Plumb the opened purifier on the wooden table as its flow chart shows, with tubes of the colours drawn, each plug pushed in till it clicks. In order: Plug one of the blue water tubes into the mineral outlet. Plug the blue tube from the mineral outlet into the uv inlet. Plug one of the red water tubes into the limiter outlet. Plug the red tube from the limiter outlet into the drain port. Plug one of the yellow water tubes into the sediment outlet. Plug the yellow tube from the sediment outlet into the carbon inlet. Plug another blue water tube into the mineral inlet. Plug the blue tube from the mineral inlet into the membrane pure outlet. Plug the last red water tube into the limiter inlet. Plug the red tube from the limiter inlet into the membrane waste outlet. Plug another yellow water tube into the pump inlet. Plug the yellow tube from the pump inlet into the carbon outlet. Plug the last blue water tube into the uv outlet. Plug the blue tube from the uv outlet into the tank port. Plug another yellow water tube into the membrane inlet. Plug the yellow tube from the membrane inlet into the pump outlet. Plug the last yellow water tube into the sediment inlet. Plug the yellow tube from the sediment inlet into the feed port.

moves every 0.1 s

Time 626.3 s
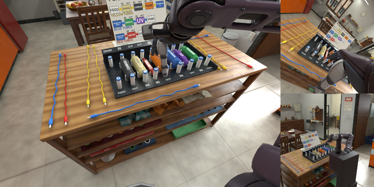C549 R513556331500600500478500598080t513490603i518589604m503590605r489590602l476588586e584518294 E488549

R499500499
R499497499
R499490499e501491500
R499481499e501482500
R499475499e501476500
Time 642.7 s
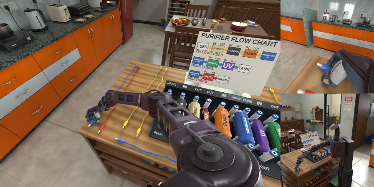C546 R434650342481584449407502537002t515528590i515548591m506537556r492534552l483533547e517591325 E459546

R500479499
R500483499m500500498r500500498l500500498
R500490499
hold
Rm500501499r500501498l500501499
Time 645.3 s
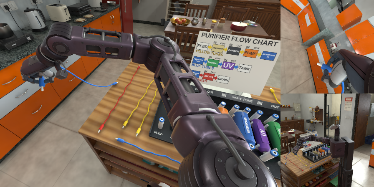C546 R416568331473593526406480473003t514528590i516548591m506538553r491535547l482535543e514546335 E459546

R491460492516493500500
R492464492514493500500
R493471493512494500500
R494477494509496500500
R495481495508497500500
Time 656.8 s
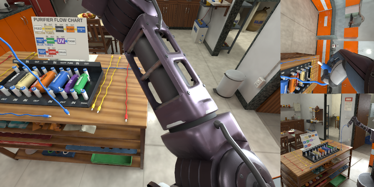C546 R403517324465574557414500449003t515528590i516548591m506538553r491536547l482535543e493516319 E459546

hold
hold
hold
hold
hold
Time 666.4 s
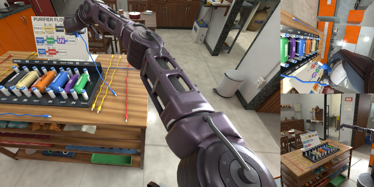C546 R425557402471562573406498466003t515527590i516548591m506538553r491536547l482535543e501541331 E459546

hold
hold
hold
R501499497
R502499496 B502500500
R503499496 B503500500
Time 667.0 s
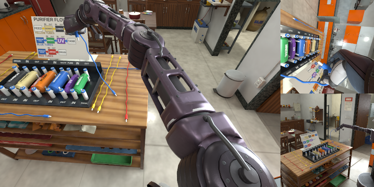C546 R425557402471561574406498465003t515527590i516548591m506538553r491536547l482535543e502541332 E459546

R503499496 B504500500
R503499495 B505500500
R504498494 B506501500
R505499494 B507501500
R505499492e515496503 B508501501
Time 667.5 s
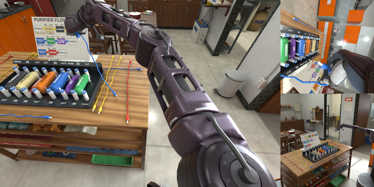C546 R427557400471561574406498466003t515527590i516548591m506538553r491536547l482535543e508541333 E459546

R506499492 B509500501
R508500491 B509500500
R508499491 B510501500
R509499490 B511501500
R508499489 B512501500
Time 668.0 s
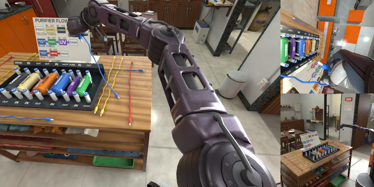C546 R431557397471561574406498466003t515527590i516548591m506538553r491536547l482535543e516539334 E459546

R509499490 B512501501
R510499490 B513501501
R510499488 B514501500
R511499488 B515501500
R511500488 B515501501
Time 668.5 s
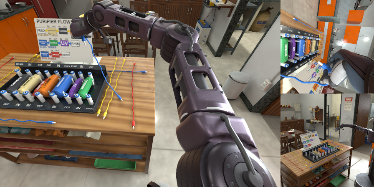C546 R436557392471561574406498466003t515527590i516548591m506538553r491536547l482535543e526539335 E459546

R511500487 B515501501
R512499486 B516501500
R512498486e517495498 B517501500
R512499486 B517501501
R512500487 B517501501
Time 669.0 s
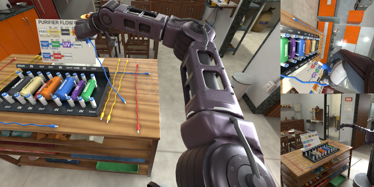C546 R442557385471561574406498466003t515527590i516548591m506538553r491536547l482535543e535537334 E459546

R513500486 B517501500
R513499486 B518501500
R513499485 B518501501
R513499486500501500500 B518501501
R513499486 B518501501
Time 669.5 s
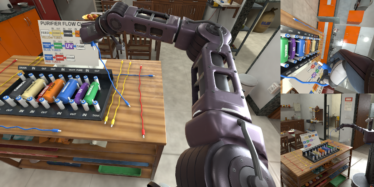C546 R449557379472561574406498466003t515527590i516548591m506538553r491536547l482535543e544538332 E459546

R513499485 B518501500
R512499485 B518501500
R513499486 B517502500
R513500486 B517502501
R512500486 B517501501
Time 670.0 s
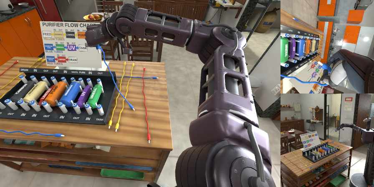C546 R456557372472561574406497467003t515527590i516548591m506538553r491536547l482535543e552539330 E459546

R511499487 B517501501
R512500488 B517501500
R512500487e514501494 B517501500
R511499487e512499494 B516501501
R511499487 B515501501
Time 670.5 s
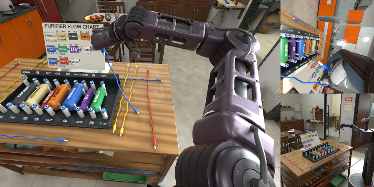C546 R463557366472561574406497466003t515527590i516548591m506538553r491536547l482535543e559540327 E459546

R510499488 B514501500
R510499488 B514501500
R509500489 B513501501
R509500490 B513501501
R508499491 B512501500
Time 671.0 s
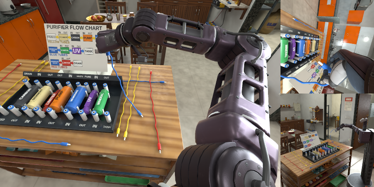C546 R468557361472561574406498466003t515527590i516548591m506538553r491536547l482535543e565542325 E459546

R508499491 B512501500
R507499491 B511500500
R506500492 B510500500
R506500492 B508501500
R506500493 B507501501
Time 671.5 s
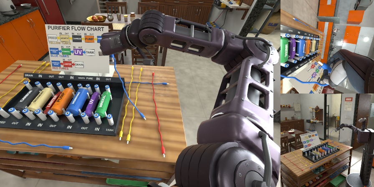C546 R472557357472561574406498466003t515527590i516548591m506538553r491536547l482535543e569543322 E459546

R504499493 B507500501
R503499494 B506500500
R503500496 B505500500
R503500496t501520489 B504501500
R502499496 B504500500
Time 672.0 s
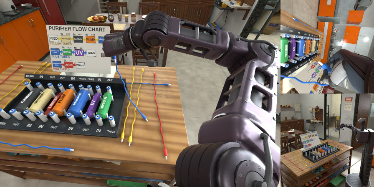C546 R474557355472561574406497466003t515527590i516548591m506538553r491536547l482535543e571544321 E459546

hold
R500499498
hold
hold
hold
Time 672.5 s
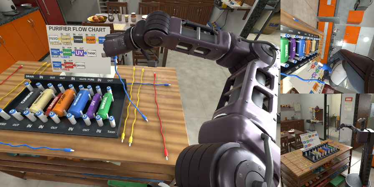C546 R474557355472561574406498466003t513528590i516548591m506538553r491536547l482535543e571544321 E459546

hold
hold
R499500499
hold
hold
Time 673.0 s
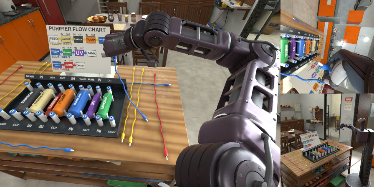C546 R474557355472561574406498466003t513528590i516548591m506538553r491536547l482535543e571544321 E459546

R497503502
R495509506501501500500t504519490
R491518513502503501500
R486526519503504501500
R483533524504504501500
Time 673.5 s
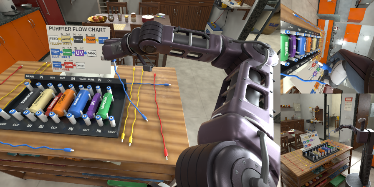C546 R471564360474560576405497470003t514527590i516548591m506538553r491536547l482535543e568545323 E459546

R480537528505505501500
R480539529505506501500
R480540529505506501500
R480540528506505501500
R481541528506505501500
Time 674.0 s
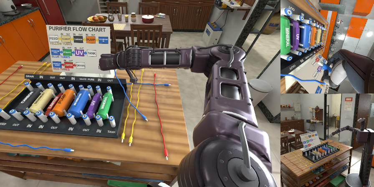C546 R461584376481553583402498479003t514527590i516548591m506538553r491536547l482535543e556551330 E459546

R482542527505506500500
R483542526505506500500
R484544524505505500500
R486544521505505501500e473531502
R489542517504504501500
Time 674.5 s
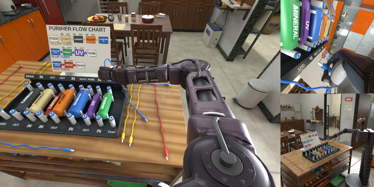C546 R453606389489546588401499488003t514527590i516548591m506538553r491536547l482535543e541565333 E459546

R492537513503503500500
R495529509
R496522506
R498514503
R499507501
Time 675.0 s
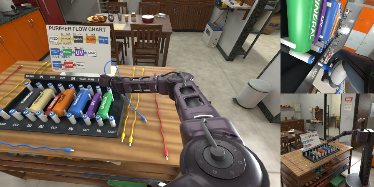C546 R450621395491544589400499490003t514527590i516548591m506538553r491536547l482535543e534576332 E459546

R499502500
hold
hold
hold
R500499499
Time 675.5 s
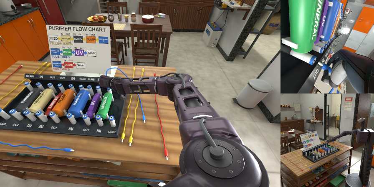C546 R450622395491544589400499490003t514527590i516548591m506538553r491536547l482535543e533576331 E459546

hold
hold
hold
hold
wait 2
R500500498500500502500
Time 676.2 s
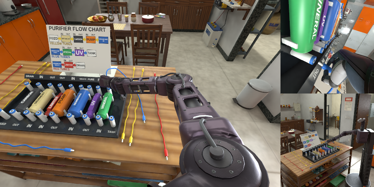C546 R450622395491544589400499490003t514527590i516548591m506538553r491536547l482535543e533576331 E459546

R501502499500500504500
R501503499499500505500t504520489
R501503499499500505500
R501501499500500504500
hold
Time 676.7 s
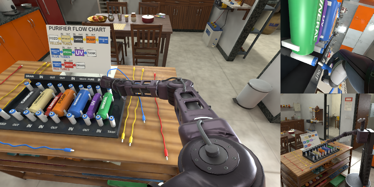C546 R451623395488544589401492490003t514527590i516548591m506538553r491536547l482535543e534581330 E459546

hold
hold
R499502500
R498504500
R499504500
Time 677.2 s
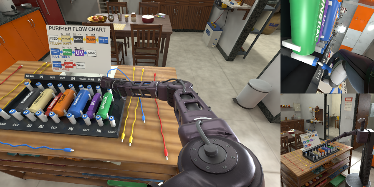C546 R450624395487544589401491490003t514527590i516548591m506538553r491536547l482535543e534582329 E459546

R500502499
R500501500
R500501501
R499501500
R499501499
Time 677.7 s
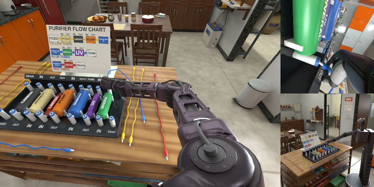C546 R450625396487544589401491490003t514527590i516548591m506538553r491536547l482535543e533583329 E459546

R500501498
R500501496500500499500
R500500495499500499500
R500500493
R500501493499500499500
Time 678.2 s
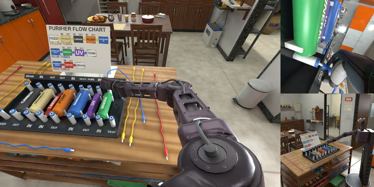C546 R450625395488545589401492490003t514527590i515548591m506538553r491536547l482535543e533582329 E459546

R501501493499500499500
R501501493499499499500
R501501494499499500500
R500500495499500500500
R500500496
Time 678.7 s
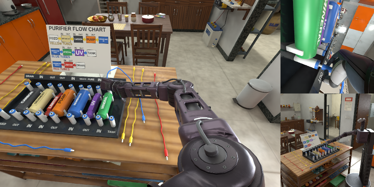C546 R451626393488546588401492490003t513528590i515548591m506538553r491536547l482535543e534582329 E459546

hold
hold
hold
R500502497
R501504497
R501506496
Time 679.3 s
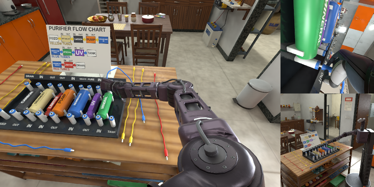C546 R451626393488546588401492490003t513528590i515548591m506538553r491536547l482535543e534582329 E459546

R501508497
R502508497
R502509498
R502510499
R502510499t507519489
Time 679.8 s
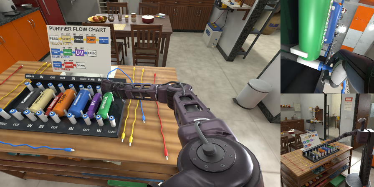C546 R451629394488546588401492490002t512528590i515548591m506538553r491536547l482535543e534584329 E459546

R502509499
R502508499
R502508498
hold
hold
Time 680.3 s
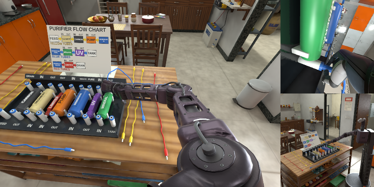C546 R451629394488546588401492490002t513528590i515548591m506538553r491536547l482535543e534585329 E459546

R501504498t504519489i504481487
R500501498
R500498498
R500497498t503515492i503485491
R500497498t501505497i501494497
